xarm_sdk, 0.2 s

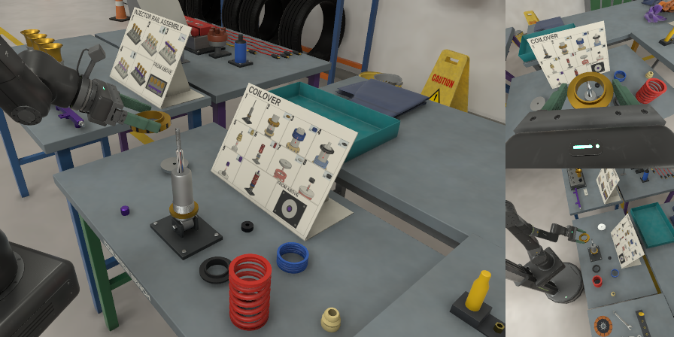R 427 -147 342, 60 -63 -50, -72 -69 0, 85. Base. Camera -267 -629 724, 80 29 -52, 35 -94 2
arm.set_servo_cartesian([426.6, -146.9, 341.8, -179.8, -60.0, -46.6])
arm.set_gripper_position(658)
base.move(0.0, 0.0, 0.0)

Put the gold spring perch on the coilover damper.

arm.set_servo_cartesian([451.5, -168.4, 333.8, -179.9, -60.0, -46.6])
arm.set_gripper_position(581)
base.move(-0.2, 0.0, 0.0)
